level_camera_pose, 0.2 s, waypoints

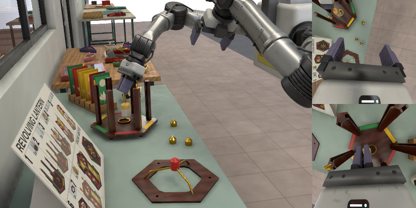R -135 384 1215, -44 83 -34, -61 0 79, 5. L 161 198 1099, -31 81 49, 95 24 20, 94. Base. Camera 548, -1 35 94, 100 3 0
R466596554456583466439500579005 L540549525469581549595524520094 B500500500

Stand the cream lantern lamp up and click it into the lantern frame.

R465597557456583466439500579000
